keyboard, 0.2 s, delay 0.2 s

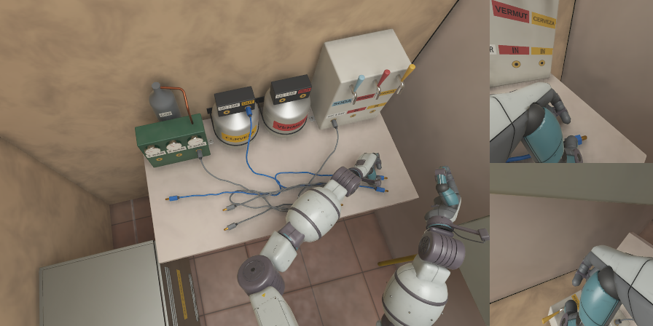R 575 885 338, -10 -25 96, 63 73 26, 17, tips 24 32 133, 25 85 136, 9 54 93. L 531 1216 431, 67 73 -14, -19 -1 -98, 14, tips 25 -34 133, 26 -82 134, 9 -54 92. Base. Camera 1243, 0 93 37, 100 0 0

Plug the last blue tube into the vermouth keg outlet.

L> d2 f3 w7 z2
